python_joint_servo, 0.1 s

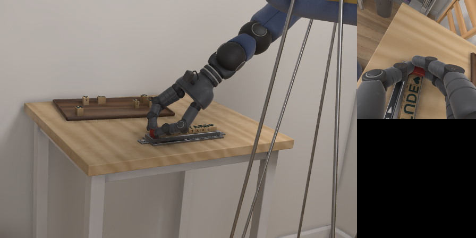R joints 45 63 -103 118 2 -21 113, 528 -169 843, 43 57 -70, 90 -25 34, 4, tips 0 -15 175, 15 1 172, -15 23 179. Torso joints 935. Base. Camera -189 944 1273, 49 -82 -29, -84 -53 9
arm.servo_j([0.780, 1.094, -1.804, 2.067, 0.042, -0.362, 1.968])
arm.gripper.move(0.004)
arm.move_thumb(0.000, -0.015, 0.175)
arm.move_index(0.015, 0.001, 0.172)
arm.move_middle(-0.015, 0.023, 0.179)
torso.move(0.935)
base.move(0.000, 0.000, 0.000)

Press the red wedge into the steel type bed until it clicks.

arm.servo_j([0.780, 1.094, -1.804, 2.067, 0.042, -0.361, 1.969])
arm.gripper.move(0.007)
arm.move_thumb(0.000, -0.017, 0.175)
arm.move_index(0.015, 0.003, 0.172)
arm.move_middle(-0.015, 0.025, 0.179)
